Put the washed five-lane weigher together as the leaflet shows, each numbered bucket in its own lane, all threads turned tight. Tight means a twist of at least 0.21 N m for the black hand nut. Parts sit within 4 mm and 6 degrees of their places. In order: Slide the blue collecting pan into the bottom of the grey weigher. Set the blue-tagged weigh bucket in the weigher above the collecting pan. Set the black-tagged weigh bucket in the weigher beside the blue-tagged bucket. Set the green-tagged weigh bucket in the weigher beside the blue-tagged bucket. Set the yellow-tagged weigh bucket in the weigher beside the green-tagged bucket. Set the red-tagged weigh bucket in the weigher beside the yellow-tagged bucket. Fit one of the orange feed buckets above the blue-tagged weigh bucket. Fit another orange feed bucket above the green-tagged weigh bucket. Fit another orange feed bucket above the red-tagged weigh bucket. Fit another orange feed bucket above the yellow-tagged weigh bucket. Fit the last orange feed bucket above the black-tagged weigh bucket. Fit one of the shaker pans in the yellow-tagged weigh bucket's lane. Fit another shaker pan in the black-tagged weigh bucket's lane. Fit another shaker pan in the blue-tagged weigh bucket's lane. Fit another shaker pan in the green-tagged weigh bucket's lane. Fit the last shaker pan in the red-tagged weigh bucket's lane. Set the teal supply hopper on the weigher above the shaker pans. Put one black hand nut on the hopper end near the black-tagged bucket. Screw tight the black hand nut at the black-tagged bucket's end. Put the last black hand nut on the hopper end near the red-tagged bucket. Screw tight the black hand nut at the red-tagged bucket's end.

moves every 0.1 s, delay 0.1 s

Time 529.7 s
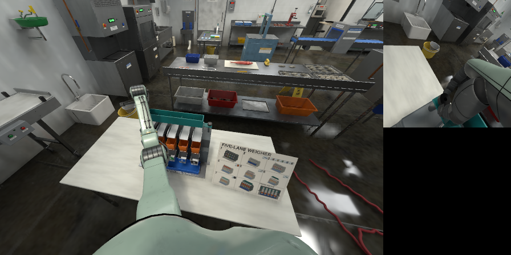C545 R422640423499600500463499593011t519535649i522576650m508553584r487550575e466617323 E467545

Rt500496499i501504500
R500500500t494498500i506502500
Rt487502500i513498500
Rt483507500i515493500
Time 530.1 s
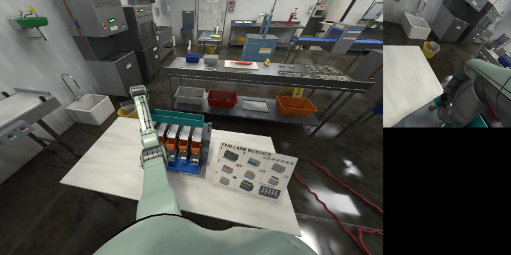C545 R422640423499600500463499593017t516531648i525581650m508553584r487550575e466617323 E467545

Rt487509500i512491500
Rt496510500i504491499
Rt506512499i497489497
Rt511514498i493487496
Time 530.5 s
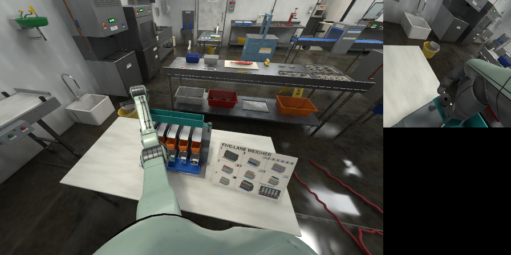C545 R422640423499600500463499593002t502541648i538571650m508553584r487550575e466617323 E467545

Rt512508499i494490497
Ri494490497
Rt512507499i494491497
Rt513508498i493490496
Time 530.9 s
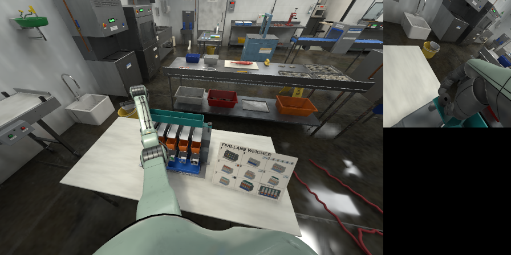C545 R422640423499600500463499593002t506541648i536571650m508553584r487550575e466617323 E467545

Rt513509498i492490496
Rt514510497i492490496
Rt514511496i493489495
Rt514513496i494488496
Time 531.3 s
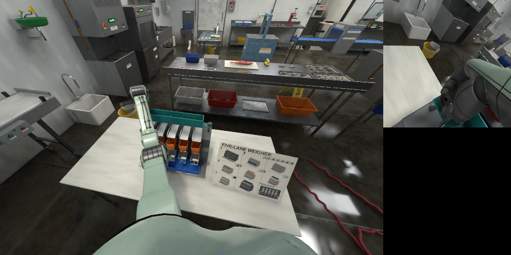C545 R422640423499600500463499593009t511536649i528575651m508553584r487550575e466617323 E467545

hold
Rt505500500i497500500
Rt502497499i499503499
Rt500496499i499504499
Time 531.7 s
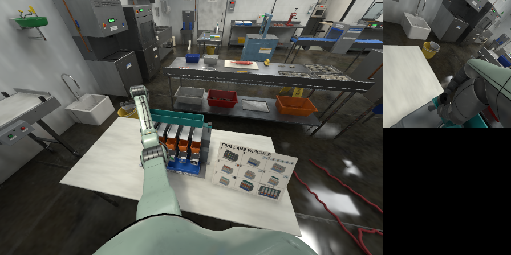C545 R422640423499600501463499593013t520534649i521578651m508553584r487550575e466617323 E467545

Rt497498499i504502499
Rt490501500i510499500
Rt484506500i515495500
Rt484508500i514492500
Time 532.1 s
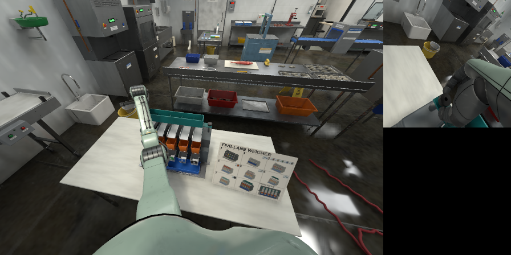C545 R422640423499600500463499593016t513532648i528580650m508553584r487550575e466617323 E467545

Rt492509500i508491500
Rt502511500i499489499
Rt509513499i493487497
Rt511513498i493487496
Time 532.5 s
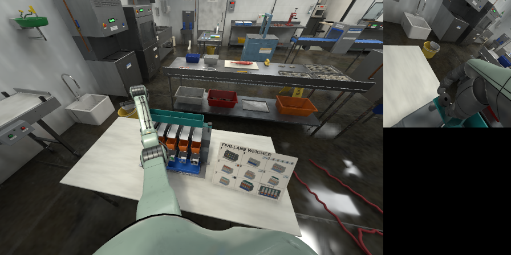C545 R422640423499600500463499593001t503542648i538570650m508553584r487550575e466617323 E467545

Rt512508499i494490497
Rt512508499
Rt513508498i493490496
Rt512509497i492490495
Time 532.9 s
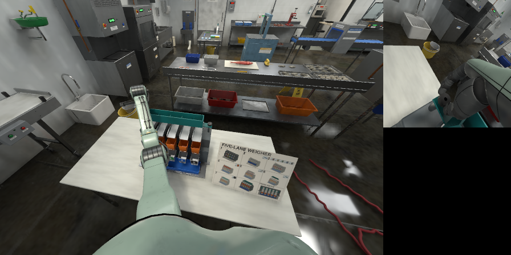C545 R422640423499600500463499593003t507540649i535572651m508553584r487550575e466617323 E467545

Rt513510496i492490495
Rt513511496i493489495
Rt512512496i494488496
Rt510514496i495487496
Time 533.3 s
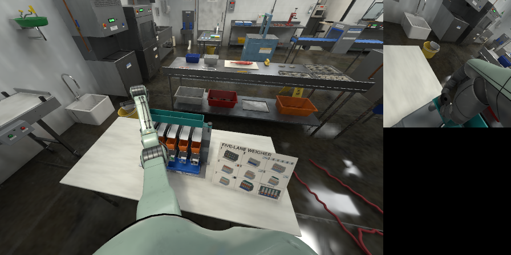C545 R422640423499600500463499593010t515536648i526576650m508553584r487550575e466617323 E467545

Rt508514496
Rt502498500i498502500
Rt500495500i500505500
Rt498496500i502505500
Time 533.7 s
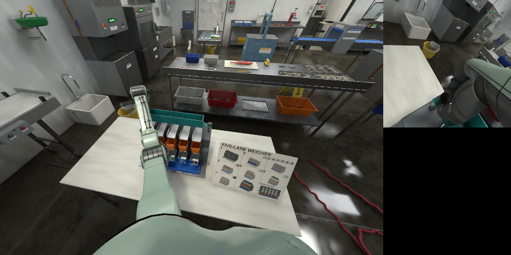C545 R422640423499600500463499593014t520533649i521579650m508553584r487550575e466617323 E467545

Rt492498500i508502500
Rt486503500i514497500
Rt483508500i515492500
Rt488509499i510491499
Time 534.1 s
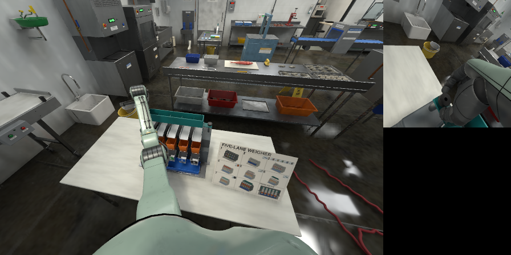C545 R422640423499600500463499593015t510532649i532579650m508553584r487550575e466617323 E467545

Rt498511499i502490499
R500500500t507513499i495488498
Rt511513498i493487496
Rt512508500i494490497
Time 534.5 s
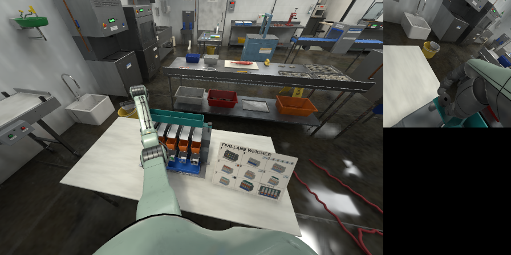C545 R422640423499600500463499593000t504543648i537570650m508553584r487550575e466617323 E467545

Rt512507499
Rt512507499i494491497
Rt513508498i493491496
Rt513509497i492491495
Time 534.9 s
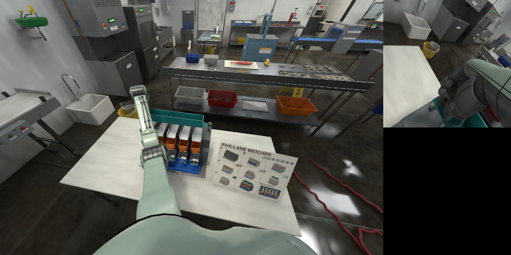C545 R422640423499600500463499593003t507540649i534571651m508553584r487550575e466617323 E467545

Rt514510496i492490495
Rt514511496i493489496
Rt513513496i495488496
Rt511514496i497487496
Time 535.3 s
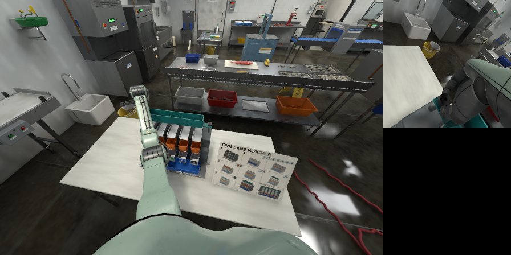C545 R422640423499600500463499593011t515535648i524576650m508553584r487550575e466617323 E467545

Rt504500500i497501500
Rt502497500i499504500
Rt500496499i501504500
Rt495498499i505502499
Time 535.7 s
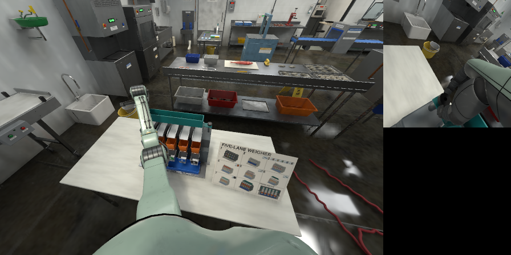C545 R422640423499600500463499593015t520532649i521579650m508553584r487550575e466617323 E467545

Rt488502500i511499500
R500500500t483507500i515494500
Rt486509500i514492500
Rt494510499i506491499
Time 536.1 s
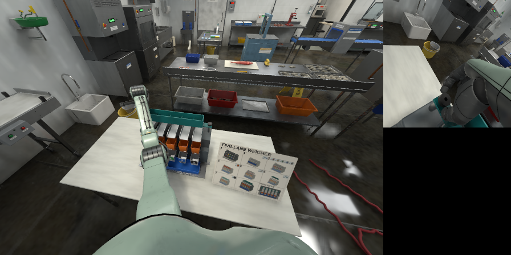C545 R422640423499600500463499593012t505535648i534577650m508553584r487550575e466617323 E467545

Rt504511499i498489498
Rt510513499i493487497
Rt512509500i493489497
Rt512508500i494490497
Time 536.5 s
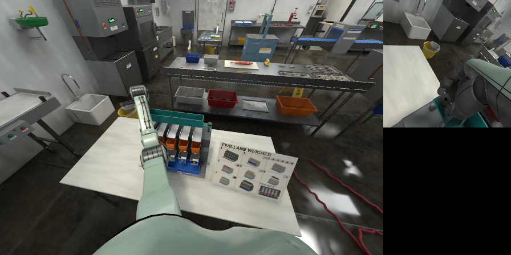C545 R422640423499600500463499593001t504542648i537570650m508553584r487550575e466617323 E467545

Rt513508499i494490496
Rt513509498i493490496
Rt514509497i492490495
Rt514510496i492489495
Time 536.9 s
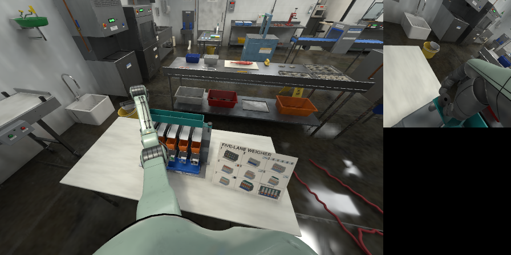C545 R422640423499600500463499593006t507539649i533574651m508553584r487550575e466617323 E467545

Rt514511496i493488495
Rt512513496i494487496
Rt510514496
Rt503500500i497500500
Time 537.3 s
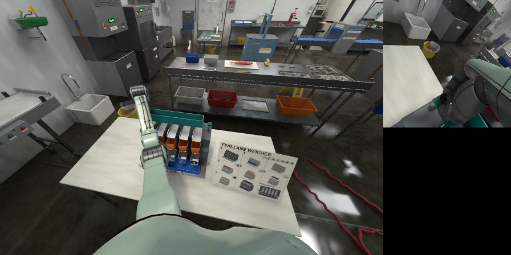C545 R422640423499600500463499593011t519535649i522577650m508553584r487550575e466617323 E467545

Rt500497500i499503500
Rt500495499i500504499
Rt497497499i503503499
Rt491500500i509500500
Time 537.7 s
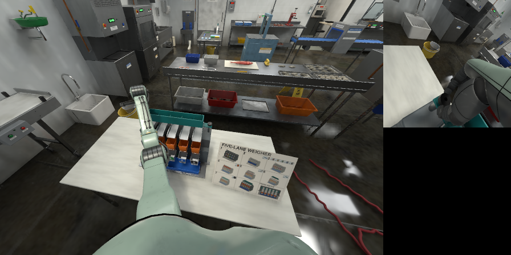C545 R422640423499600500463499593016t520532648i521580650m508553584r487550575e466617323 E467545

Rt485505500i515496500
Rt484508500i515492500
Rt490509500i509492500
Rt500511500i501490499
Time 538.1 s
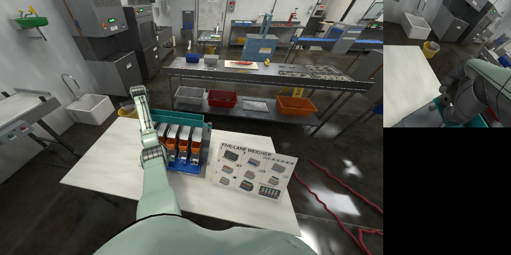C545 R422640423499600500463499593009t503536648i538575650m508553584r487550575e466617323 E467545

Rt508513499i494487497
Rt511513498i492486496
Rt512507499i494491497
Ri494491497
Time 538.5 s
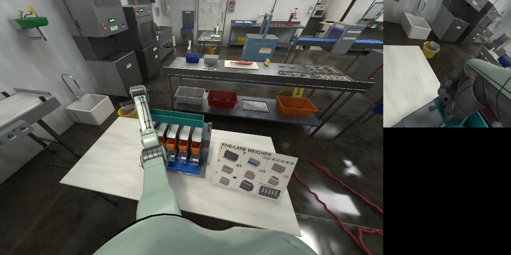C545 R422640423499600500463499593000t504543648i536569650m508553584r487550575e466617323 E467545

Rt512507498i494491496
Rt512509497i493491496
Rt513510497i493491496
Rt514511497i493490496
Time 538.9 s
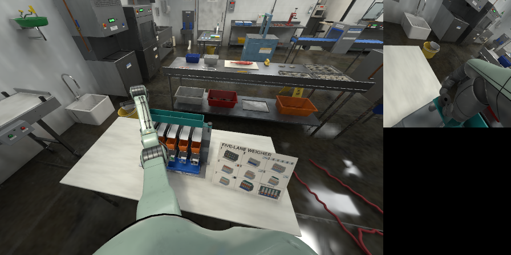C545 R422640423499600500463499593006t509538648i531573650m508553584r487550575e466617323 E467545

Rt513512496i494489496
Rt512513496i495488496
hold
Rt503499500i497502500
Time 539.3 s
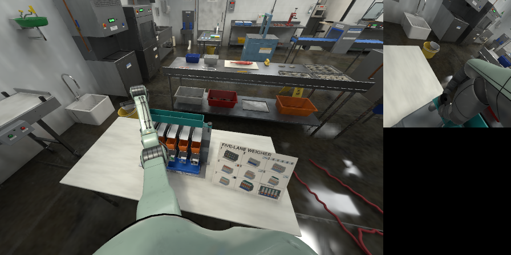C545 R422640423499600500463499593011t518535649i522576650m508553584r487550575e466617323 E467545

Rt501496499i499505500
Rt500496499i501505500
Rt494498499i506502499
Rt487503500i513498500
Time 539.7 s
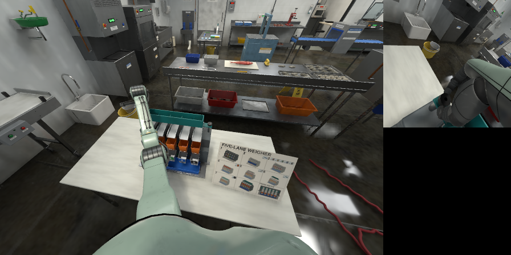C545 R422640423499600500463499593017t520531648i522581650m508553584r487550575e466617323 E467545

Rt483507500i515493500
Rt487509500i512491500
R500500500t496510500i504491499
Rt505512500i496489498
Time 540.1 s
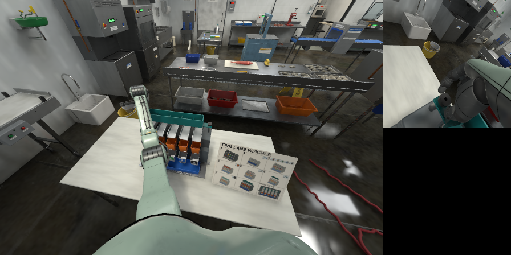C545 R422640423499600500463499593007t502538648i538573650m508553584r487550575e466617323 E467545

Rt511514499i493487497
Rt512508499i494490497
Rt512508499
Rt512508498i494491496
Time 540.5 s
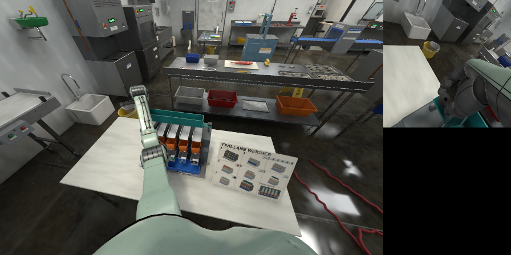C545 R422640423499600500463499593001t505542648i536570650m508553584r487550575e466617323 E467545

Rt513508498i493491496
Rt514509497i492491496
Rt514510497i492490496
Rt514512496i493489495
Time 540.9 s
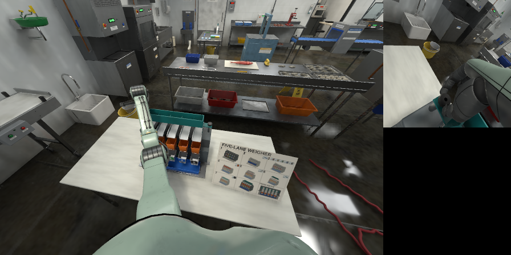C545 R422640423499600500463499593008t509537648i530574650m508553584r487550575e466617323 E467545

Rt513514496i494488496
Rt512515496
Rt504500499i497500500
Rt502497499i500503500
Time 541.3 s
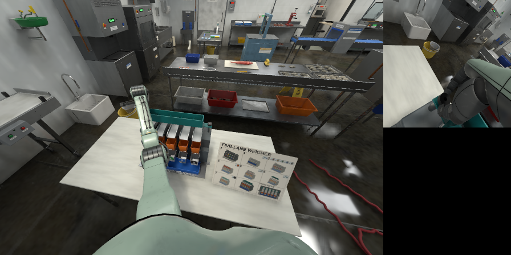C545 R422640423499600501463499593012t520534649i520578650m508553584r487550575e466617323 E467545

Rt500496499i500504499
Rt496498500i504503500
Rt489501500i510499500
Rt484506500i515495500
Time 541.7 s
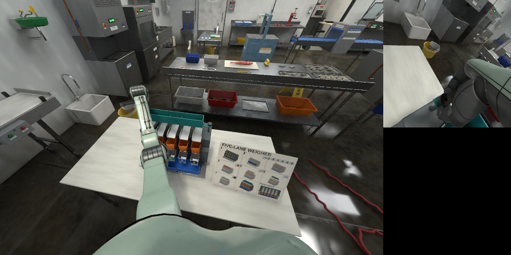C545 R422640423499600500463499593018t518531648i523581650m508553584r487550575e466617323 E467545

Rt485509500i515491500
Rt493509500i508491500
Rt502511499i499489498
Rt509513498i493487496
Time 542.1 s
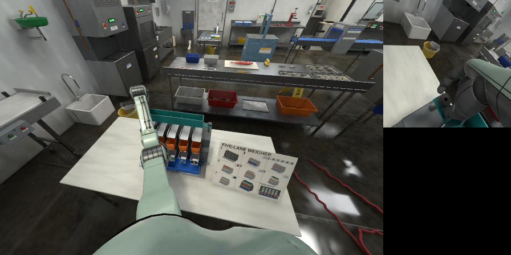C545 R422640423499600500463499593004t502540648i539572650m508553584r487550575e466617323 E467545

Rt510513498i492487496
Rt512508500i494490497
Rt512508499i494491496
Rt513508498i494491496
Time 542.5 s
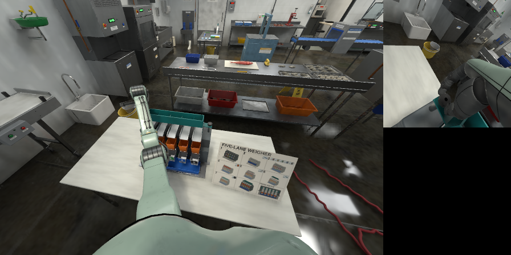C545 R422640423499600500463499593002t505541649i535571650m508553584r487550575e466617323 E467545

Rt513509497i493490495
Rt513510497i493490496
Rt513511496i493489495
Rt512513496i494488496
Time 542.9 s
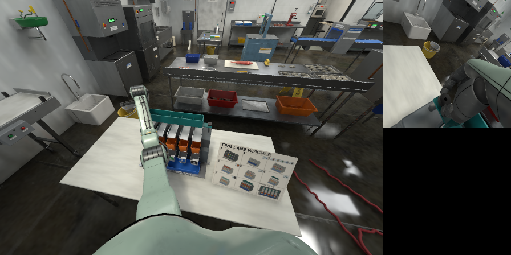C545 R422640423499600500463499593008t513537649i529575650m508553584r487550575e466617323 E467545

Rt510514496i495487496
Ri498487496
Rt502498499i498503500
Rt500495499i499505500
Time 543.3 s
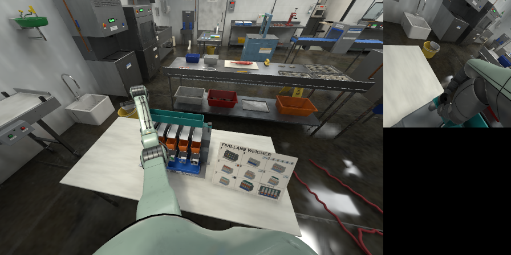C545 R422640423499600500463499593011t520535649i521577650m508553584r487550575e466617323 E467545

Rt498496499i501505500
Rt492499500i507502500
Rt486504500i514497500
Rt484508500i516492500
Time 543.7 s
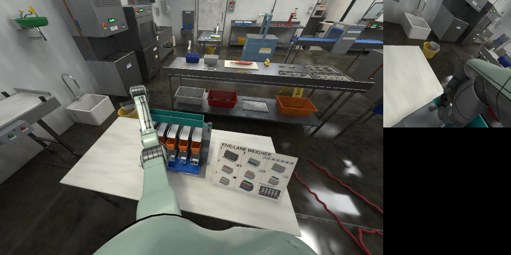C545 R422640423499600500463499593017t515531648i525581650m508553584r487550575e466617323 E467545

Rt489509500i511491500
Rt498510500i502490499
Rt507512499i495488497
Rt511513498i493486496
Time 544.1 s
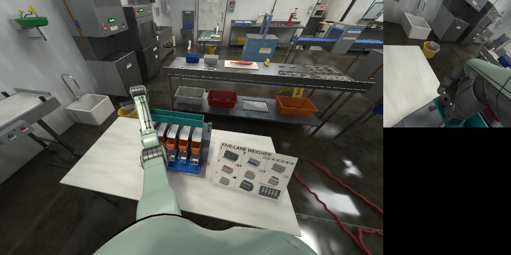C545 R422640423499600500463499593000t504542648i537570650m508553584r487550575e466617323 E467545

Rt511508499i494490497
R500500500t511507499i494491497
Rt512507499i494491496
Rt513508498i493491496
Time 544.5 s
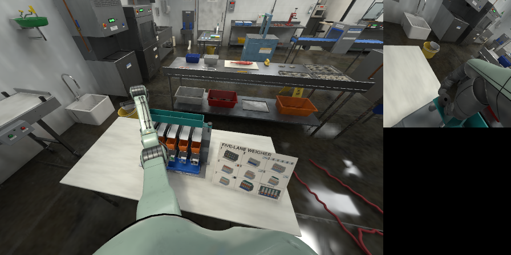C545 R422640423499600500463499593002t506541648i535571650m508553584r487550575e466617323 E467545

Rt514509497i493491495
Rt514510497i492490496
Rt514512496i494489496
Ri495488496
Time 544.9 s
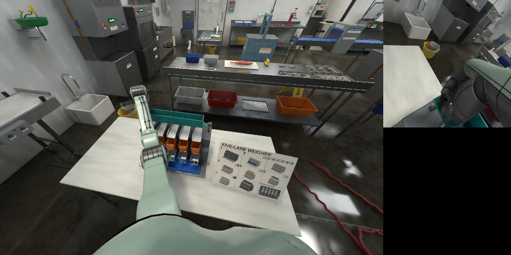C545 R422640423499600500463499593009t513536649i527575650m508553584r487550575e466617323 E467545

Rt511515496i497487496
Rt504500500i496501500
Rt502497500i498504500
Rt501496499i500504499
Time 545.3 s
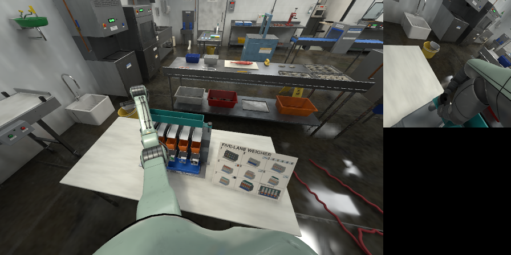C545 R422640423499600500463499593013t519533649i521578650m508553584r487550575e466617323 E467545

Rt496498499i505503499
Rt489502499i512499500
Rt484507500i516494500
Rt485509500i514492500
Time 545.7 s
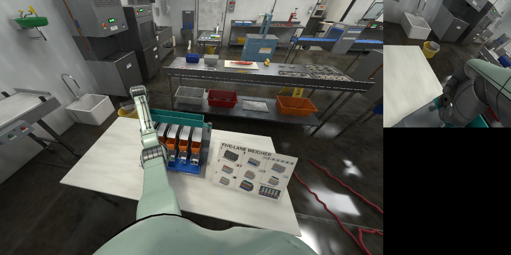C545 R422640423499600500463499593016t512532648i529580650m508553584r487550575e466617323 E467545

Rt494509500i506491499
Rt503511499i497489498
Rt510513499i492486497
Rt512509500i493489498
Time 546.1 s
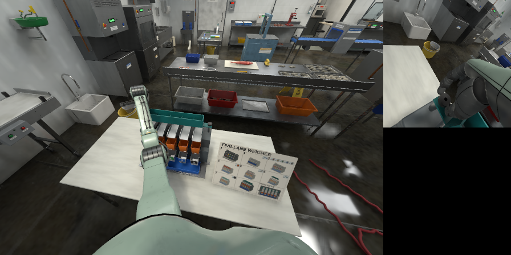C545 R422640423499600500463499593001t503542648i537570649m508553584r487550575e466617323 E467545

Ri494490497
Rt512509498
Rt513509498i494491496
Rt514509497i493491495
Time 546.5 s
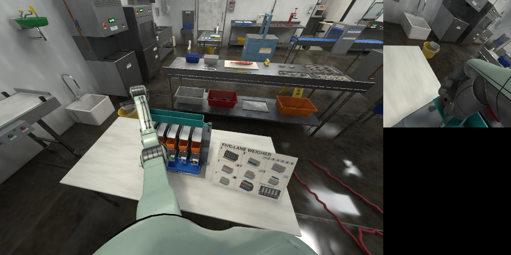C545 R422640423499600500463499593004t506540648i534572650m508553584r487550575e466617323 E467545

Rt515510497i492490495
Rt515511496i492489495
Rt514513496i494487496
Ri496486496
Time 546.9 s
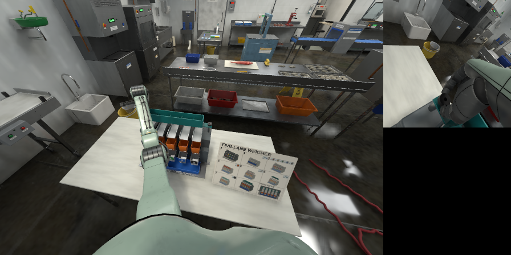C545 R422640423499600500463499593011t515535649i525577650m508553584r487550575e466617323 E467545

Rt503500499i497500500
R499500499t500498500i498503500
Rt500496500i500504500
Rt498497500i503503500
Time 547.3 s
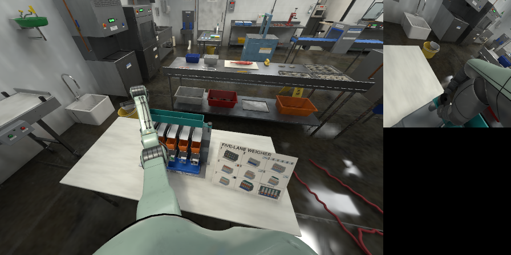C545 R422640423499600500463499593014t520533649i521579650m508553584r487550575e466617323 E467545

Rt491500500i509500500
Rt485504500i514496500
Rt484508500i515492500
Rt490509499i509491499
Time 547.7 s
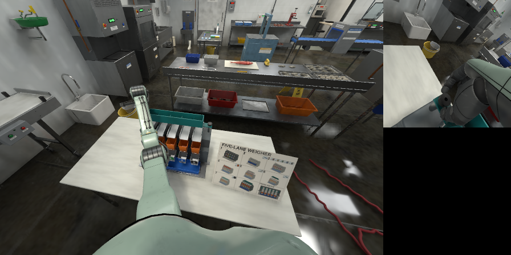C545 R422640423499600500463499593012t506534649i535577650m508553584r487550575e466617323 E467545

Rt500511499i501490498
Rt508513499i494487497
Rt511513498i493487496
Rt511508499i494491497
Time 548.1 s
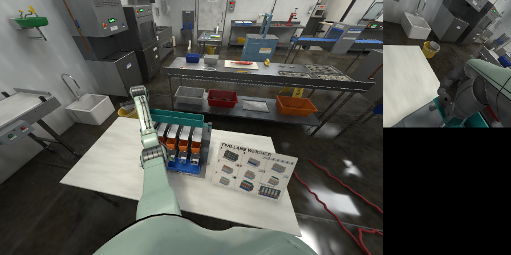C545 R422640423499600500463499593000t504543648i537569650m508553584r487550575e466617323 E467545

Rt512507499i494491497
Rt512507498i493492496
Rt513508498i493491496
Rt513510497i493491496
